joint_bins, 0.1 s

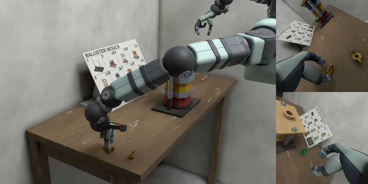R joints 156 71 54 122 70 -12 -56, 434 -291 322, 0 0 -100, 94 34 0, 38, tips 12 14 105, 20 64 105, 5 64 106, -8 34 55. L joints 94 61 39 53 15 -60 -127, 478 481 36, 1 -4 -100, -45 89 -4, 34, tips 13 -16 104, 20 -62 106, 5 -63 105, -8 -34 56. Torso joints 751. Base. Camera -103 1221 598, 49 -79 -36, -85 -53 0

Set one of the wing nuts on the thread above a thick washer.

128 128 128 128 128 128 128 121 128 128 128 128 128 128 128 128 128 128 128 128 123 127 130 125 125 127 129 108 128 128 128 128 128 128 128 128 128 128 128 128 128 128 128 128
